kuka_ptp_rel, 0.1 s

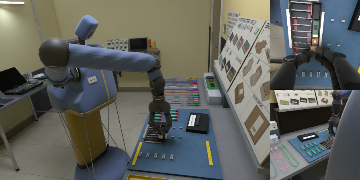R joints 117 29 -118 106 -70 18 140, 757 -127 870, 2 0 -100, 91 40 2, 0, tips 0 -12 177, 15 10 178, -15 10 178. Torso joints 527. Base. Camera 1243 -867 1454, -61 71 -36, 78 62 -10

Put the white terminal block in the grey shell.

PTP_REL {A1 0.03, A2 -0.36, A3 -0.08, A4 -0.05, A5 -0.24, A6 -0.06, A7 0.15}
